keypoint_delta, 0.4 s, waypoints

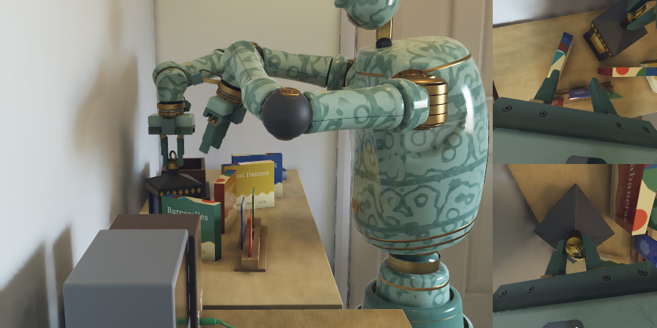R -189 368 1664, 1 100 -1, 99 -1 -10, 27. L -83 294 1502, -36 92 15, 40 1 92, 51. Base. Camera 1310, 0 22 98, 100 0 0

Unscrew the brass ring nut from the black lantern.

R500500501520499463482500537 L500500500
